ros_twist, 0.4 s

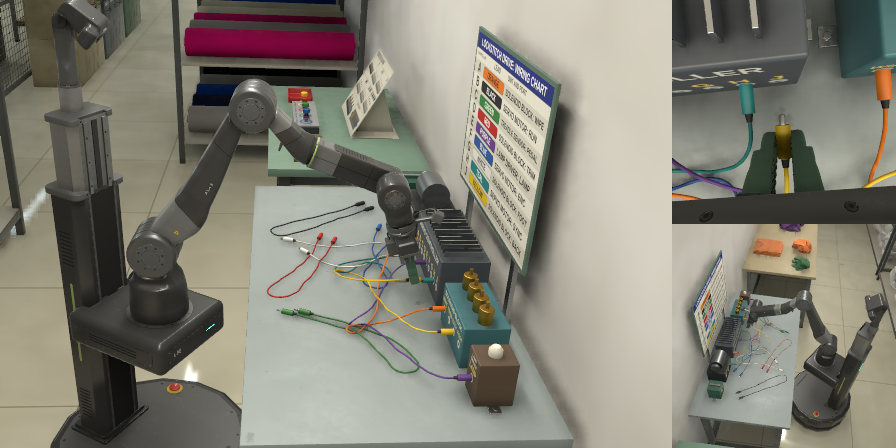R 638 245 74, 25 15 -96, 52 -85 0, 12. Base. Camera 1137 -1179 921, -40 81 -43, 88 47 5

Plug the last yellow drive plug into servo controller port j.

twist: {linear: {x: 0.041, y: 0.027, z: -0.044}, angular: {x: -0.01, y: 0.01, z: 0.04}}
gripper: {position: 0.000}
cmd_vel: {linear: {x: 0.000, y: 0.000}, angular: {z: 0.000}}
